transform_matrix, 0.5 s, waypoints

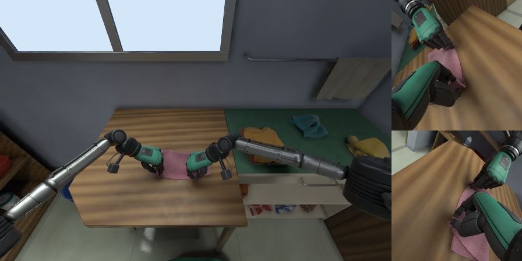R 426 -2 796, 0 1 -100, 0 100 1, 0, tips 17 42 122, 17 56 124, 6 45 63, -10 43 56, -22 42 51. L 450 164 796, 0 -1 -100, -3 100 -1, 0, tips 15 -43 121, 16 -59 124, 7 -45 63, -10 -43 56, -22 -41 51. Base. Head 0 41. Camera 107 0 1375, 71 0 -70, 0 -100 0
right matrix: -1.000 -0.002 -0.002 0.426 -0.002 1.000 0.011 -0.002 0.002 0.011 -1.000 0.796; gripper: 0.000; thumb: 0.017 0.042 0.122; index: 0.017 0.056 0.124; middle: 0.006 0.045 0.063; ring: -0.010 0.043 0.056; little: -0.022 0.042 0.051
left matrix: -0.999 -0.035 0.001 0.450 -0.035 0.999 -0.005 0.164 0.000 -0.005 -1.000 0.796; gripper: 0.000; thumb: 0.015 -0.043 0.121; index: 0.016 -0.059 0.124; middle: 0.007 -0.045 0.063; ring: -0.010 -0.043 0.056; little: -0.022 -0.041 0.051
base: 0.000 0.000 0.000
head: 0.000 0.723

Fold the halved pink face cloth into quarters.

right matrix: -0.999 0.032 -0.013 0.433 0.032 0.999 0.008 -0.005 0.014 0.008 -1.000 0.836; thumb: 0.019 0.069 0.108; index: 0.022 0.024 0.106; ring: -0.011 0.043 0.056
left matrix: -0.998 -0.070 -0.010 0.456 -0.070 0.998 -0.003 0.167 0.011 -0.002 -1.000 0.837; thumb: 0.019 -0.069 0.107; index: 0.022 -0.029 0.108; ring: -0.010 -0.043 0.055; little: -0.021 -0.041 0.051
